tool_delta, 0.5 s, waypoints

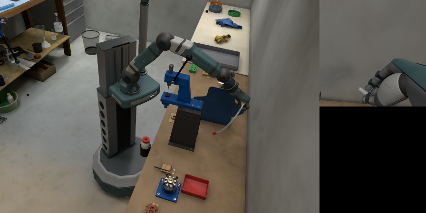R 553 898 1077, 27 94 18, 75 -9 -66, 5, tips 14 36 125, 22 55 126, 4 58 126. Base. Camera 1169, 6 66 75, 100 -9 0

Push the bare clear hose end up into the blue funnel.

R504477458490529529495t502523491i499486494m501491496 B500500500
